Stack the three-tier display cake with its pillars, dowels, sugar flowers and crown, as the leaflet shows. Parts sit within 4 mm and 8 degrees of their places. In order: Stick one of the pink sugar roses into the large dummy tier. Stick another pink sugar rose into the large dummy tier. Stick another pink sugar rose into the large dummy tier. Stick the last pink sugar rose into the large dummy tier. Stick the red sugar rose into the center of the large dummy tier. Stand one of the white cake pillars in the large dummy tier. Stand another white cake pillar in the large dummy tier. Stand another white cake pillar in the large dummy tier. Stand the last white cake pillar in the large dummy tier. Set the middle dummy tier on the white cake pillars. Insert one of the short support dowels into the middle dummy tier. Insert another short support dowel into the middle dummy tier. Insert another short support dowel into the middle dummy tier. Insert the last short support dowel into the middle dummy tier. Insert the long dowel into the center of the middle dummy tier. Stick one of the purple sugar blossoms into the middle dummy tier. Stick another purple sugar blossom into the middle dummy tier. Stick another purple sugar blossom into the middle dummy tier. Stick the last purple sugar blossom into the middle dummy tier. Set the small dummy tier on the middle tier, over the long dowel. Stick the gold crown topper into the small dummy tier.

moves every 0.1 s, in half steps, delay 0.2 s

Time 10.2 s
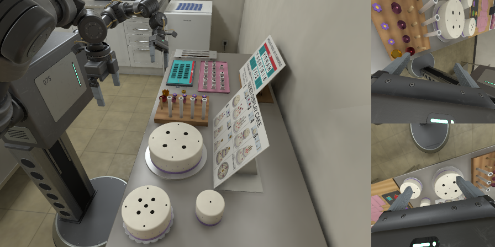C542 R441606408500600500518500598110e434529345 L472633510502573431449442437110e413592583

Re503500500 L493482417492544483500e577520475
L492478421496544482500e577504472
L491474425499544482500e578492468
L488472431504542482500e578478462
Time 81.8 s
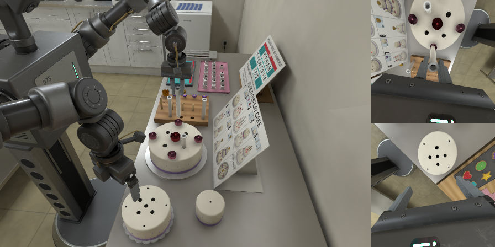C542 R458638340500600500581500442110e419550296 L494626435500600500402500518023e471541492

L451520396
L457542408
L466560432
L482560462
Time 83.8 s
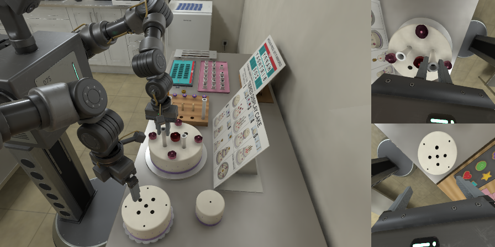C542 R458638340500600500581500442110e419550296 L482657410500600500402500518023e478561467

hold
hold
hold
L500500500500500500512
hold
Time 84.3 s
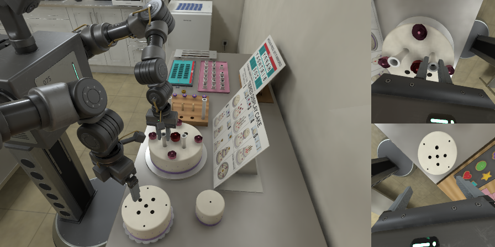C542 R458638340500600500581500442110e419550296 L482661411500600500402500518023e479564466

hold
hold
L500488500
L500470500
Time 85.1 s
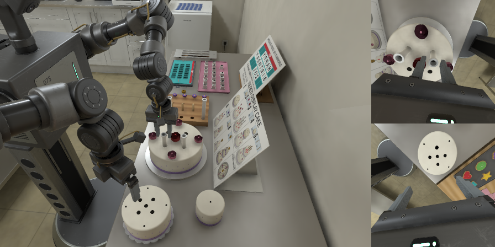C542 R458638340500600500581500442110e419550296 L482653411500600500402500518035e478559468

L505458585e497460585
L505472610e499470605
L504484623e501484617
L505492627e497490619
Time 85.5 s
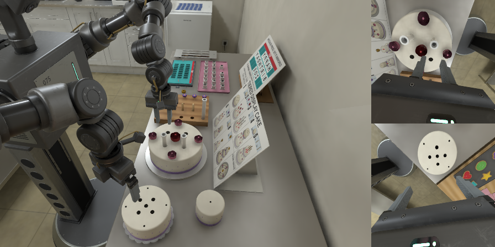C542 R458638340500600500581500442110e419550296 L483645424500600500402500518035e477551482

L505500624
L506506623
L506512623
L506518626e480514613
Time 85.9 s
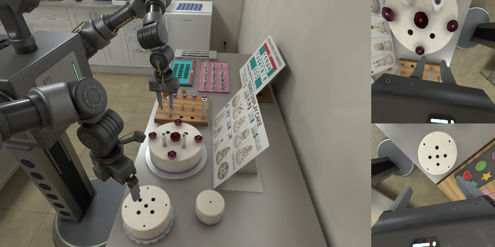C542 R458638340500600500581500442110e419550296 L483644447500600499402500518035e475551504

L505524622
L505532616
L502540593
L501544564
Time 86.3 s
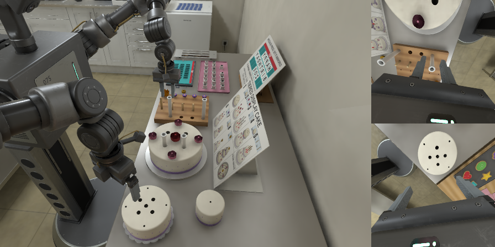C542 R458638340500600500581500442110e419550296 L484648470500600499402500518035e471555525

L501536533
hold
L500506503
L499500499
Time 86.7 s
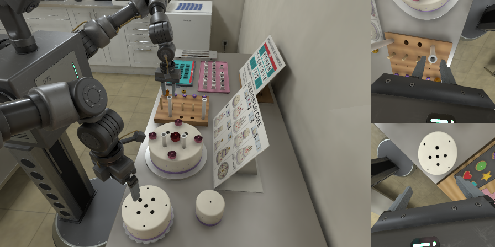C542 R458638340500600500581500442110e419550296 L485655479500600500402500518035e470560533

hold
L500502500
L500518500
L500534500
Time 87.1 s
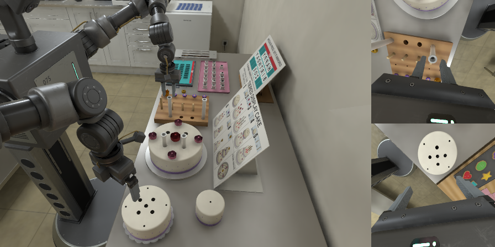C542 R458638340500600500581500442110e419550296 L484656479500600500402500518035e470560533

L500546500
L500544500e514524492
L500532500
hold
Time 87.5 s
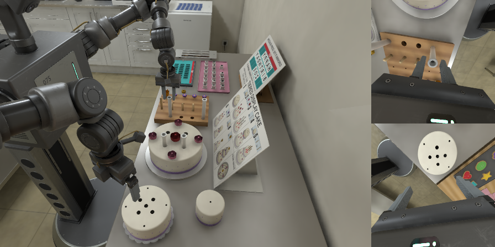C542 R458638340500600500581500442110e419550296 L484663479500600500402500518035e473565532

hold
L499498501
hold
L501500501500500500497
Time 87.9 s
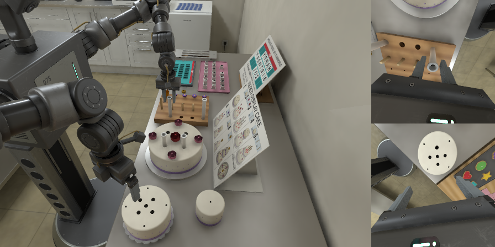C542 R458638340500600500581500442110e419550296 L484664479500600500402500518035e473566531

L500500500
L500500500500500500497
hold
L500500500500500500497
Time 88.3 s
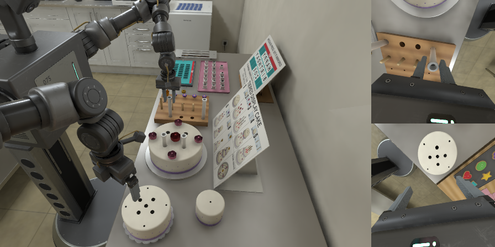C542 R458638340500600500581500442110e419550296 L484664479500600500402500518029e473566531

hold
L500500500500500500497
hold
L500498500500500500497
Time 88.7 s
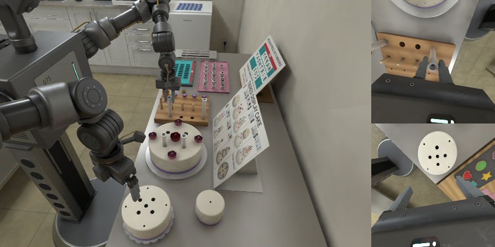C542 R458638340500600500581500442110e419550296 L484664479500600500402500518024e473566531

hold
L500488500
L500470500
L500442497
L500416494
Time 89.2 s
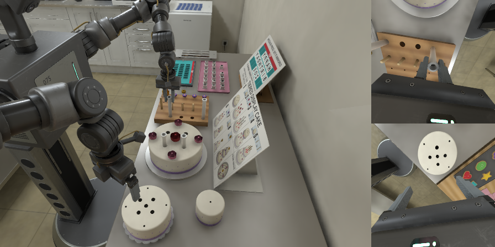C542 R458638340500600500581500442110e419550296 L485662479500600500402500518023e473565532

L506402480e472434489
L514398458e479430467
L524406434e492436438
L532420412e505448419
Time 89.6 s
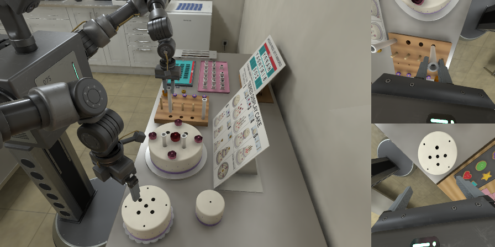C542 R458638340500600500581500442110e419550296 L486646476500600500402500518023e468554530

L539438397e515460401
L542454389e519472391
L543470384e520484384
L544484383e519494380
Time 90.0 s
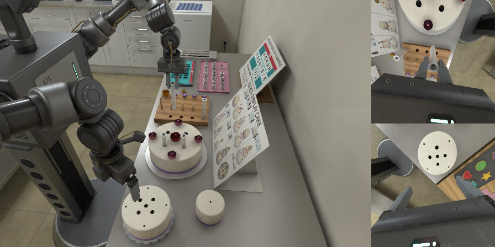C542 R458638340500600500581500442110e419550296 L493633458500600500402500518023e470545513

L543500384
L542516389
L534532407
L523544441
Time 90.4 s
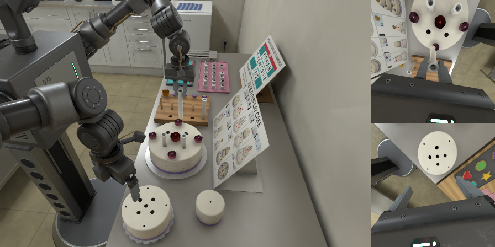C542 R458638340500600500581500442110e419550296 L502632434499600500402499518023e474546490

L511540472
L504524493
hold
hold
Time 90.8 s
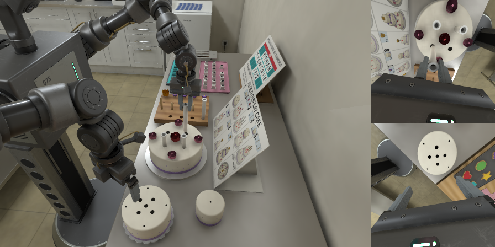C542 R458638340500600500581500442110e419550296 L504638428499600500402499518023e476551482

hold
L499510499
L499518499
L500526500
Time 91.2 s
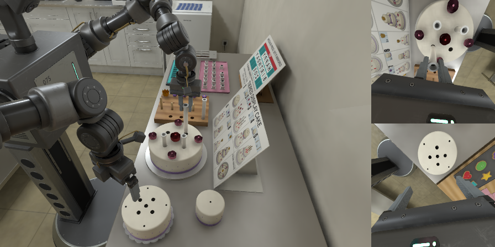C542 R458638340500600500581500442110e419550296 L504639428500600500402500518023e477552482

L500526500
L500540500
L500554500
L500568500e516538496
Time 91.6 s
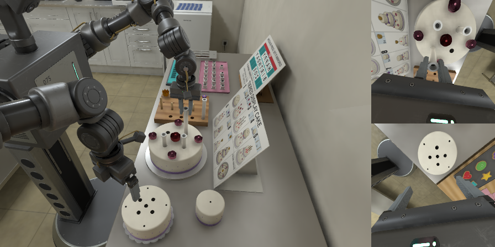C542 R458638340500600500581500442110e419550296 L504644428500600500402500518023e478555482

L500570500e516538493
L499566501
L499554501
L499534501
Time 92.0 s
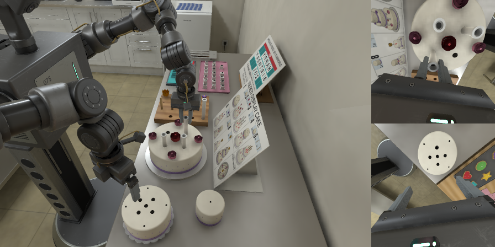C542 R458638340500600500581500442110e419550296 L504657428500600500402500518023e482562480

L500514500
hold
hold
L500500500500500500512
hold
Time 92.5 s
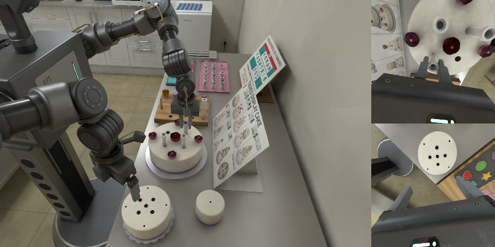C542 R458638340500600500581500442110e419550296 L504661428500600500402500518023e483565480

hold
hold
L500490500
L500472500
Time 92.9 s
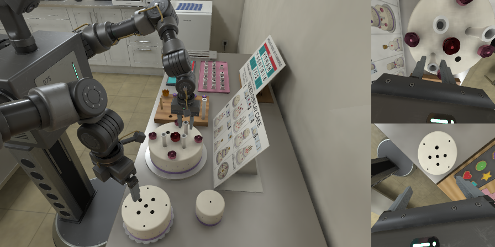C542 R458638340500600500581500442110e419550296 L504661428500600500402500518035e483565480

L500452500
L500438503
L507438516
L518444538
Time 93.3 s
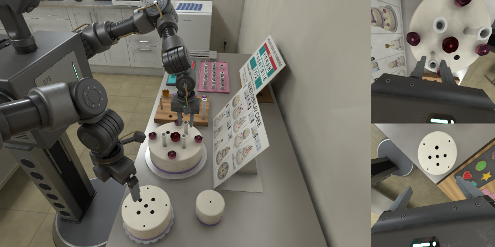C542 R458638340500600500581500442110e419550296 L504656428500600500402500518035e481561481

L534460565e488470548
L545474588
L550488599
L553496605
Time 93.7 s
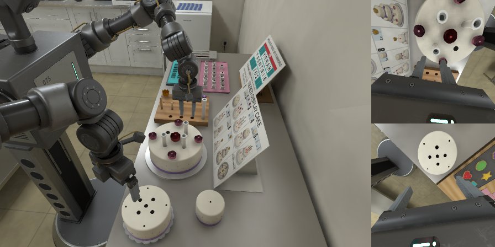C542 R458638340500600500581500442110e419550296 L508646436500600500402500518035e479555489

L553506605
L553512605
L550522602e505528559
L548532596
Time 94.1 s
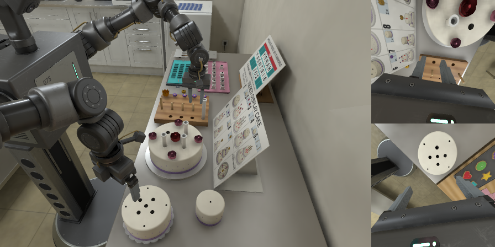C542 R458638340500600500581500442110e419550296 L518646455500600500402500518035e479557502

L539540579
L528542551
L514534526
L504518507
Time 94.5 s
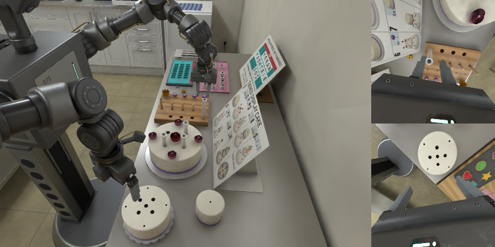C542 R458638340500600500581500442110e419550296 L526653473499600500402500518035e480563510

L499506501
hold
hold
L500518500
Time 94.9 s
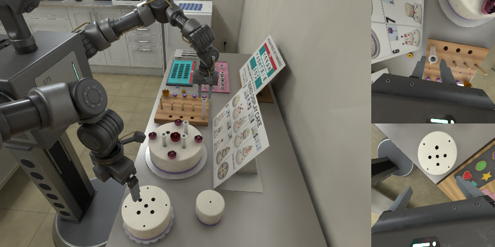C542 R458638340500600500581500442110e419550296 L527655474500600500402500518035e480564510

L500536500
L500548500
L501544499e511540506
L500530500
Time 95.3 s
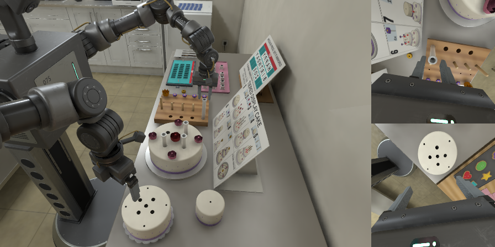C542 R458638340500600500581500442110e419550296 L527659474500600500402500518035e482568510

hold
hold
hold
hold
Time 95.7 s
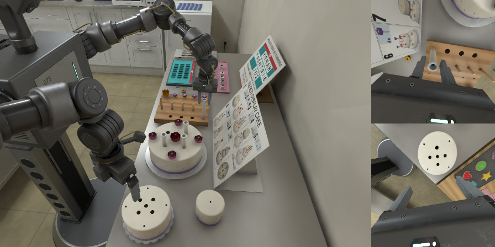C542 R458638340500600500581500442110e419550296 L527664474500600500402500518035e483572511

hold
L500500500500500500497
hold
hold
L500500500500500500497
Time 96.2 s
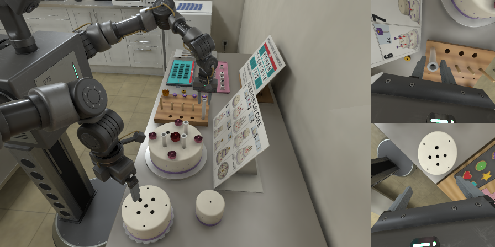C542 R458638340500600500581500442110e419550296 L527664474500600500402500518033e483572511

L500500500
L500500500500500500497
hold
L500500500500500500497
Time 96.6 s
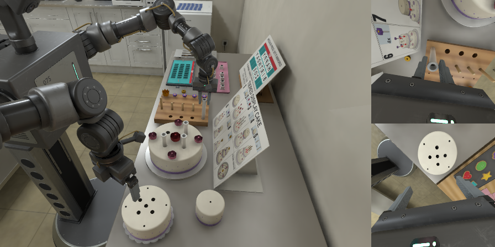C542 R458638340500600500581500442110e419550296 L527664474500600500402500518026e483572511

hold
L500500500500500500497
hold
hold
L500488500
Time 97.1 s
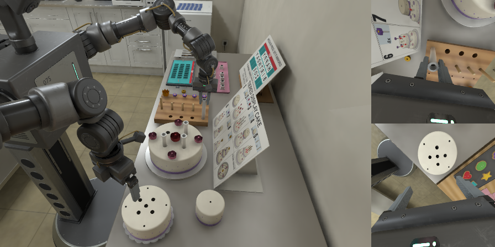C542 R458638340500600500581500442110e419550296 L527664474500600500402500518023e483572511

L500470500
L499446499
L494426497
L485410487
L468406470
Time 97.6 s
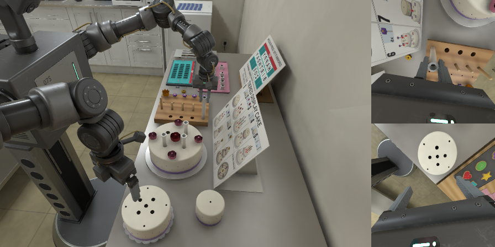C542 R458638340500600500581500442110e419550296 L527658474500600500402500518023e481567511

L451412450
L437426436e479444482
L428440427e475438472
L423452422e476444467
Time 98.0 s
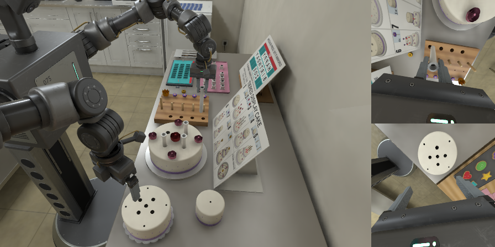C542 R458638340500600500581500442110e419550296 L521641468500600500402500518023e477557510

L418462420e482458465
L418470418
L417480416
L417488416
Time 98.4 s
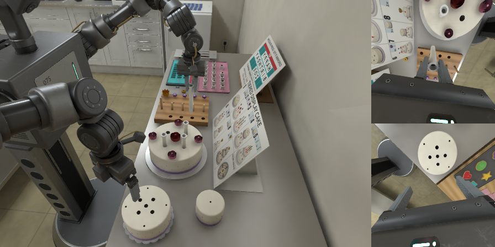C542 R458638340500600500581500442110e419550296 L504632451500600500402500518023e474548503

L417502416
L423518422
L438534437e509510449
L461542460
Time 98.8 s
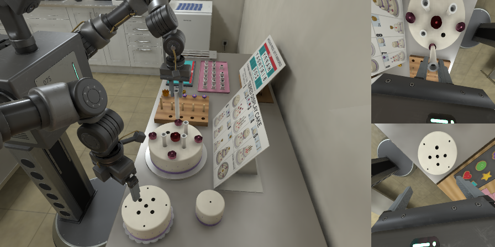C542 R458638340500600500581500442110e419550296 L491631437500600500402500518023e474547494

L482536482
L493522496
hold
hold
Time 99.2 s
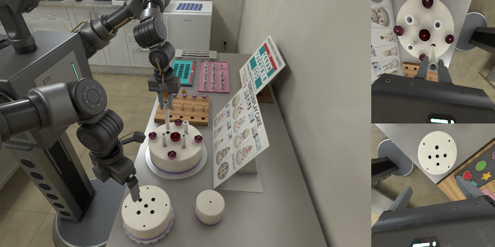C542 R458638340500600500581500442110e419550296 L484638430500600500402500518023e476550489

hold
L501508499
L501518499
L500526500
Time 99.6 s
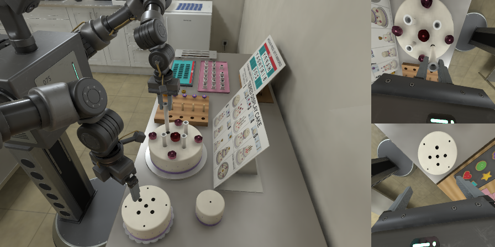C542 R458638340500600500581500442110e419550296 L484638430500600500402500518023e476550489

L500530500
L500542500
L500554500
L500566500
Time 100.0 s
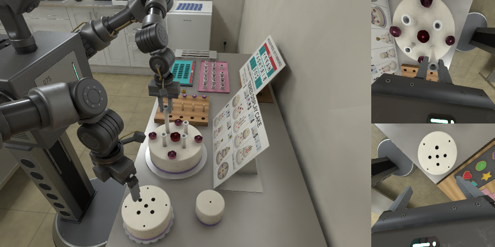C542 R458638340500600500581500442110e419550296 L484643430500600500402500518023e478554488

L500570500
L499566501
L499554501
L499532501e506518494
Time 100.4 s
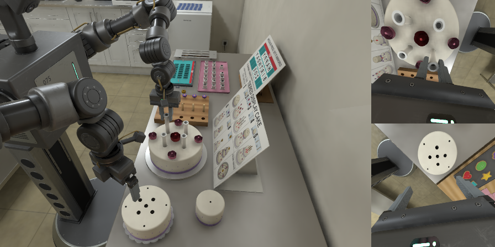C542 R458638340500600500581500442110e419550296 L484655430500600500402500518023e482563486

L500514500
hold
hold
hold
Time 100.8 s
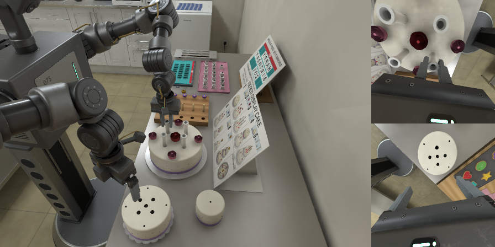C542 R458638340500600500581500442110e419550296 L484661430500600500402500518023e483565485

L500500500500500500540
L500500500500500500540
L500500500500500500540
L500500500500500500540
L500500500500500500540
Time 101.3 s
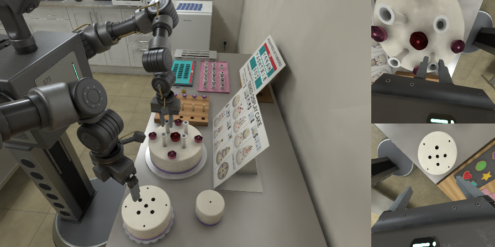C542 R458638340500600500581500442110e419550296 L484661430500600500402500518039e483565485

L500500500500500500540
L500500500500500500535
hold
hold
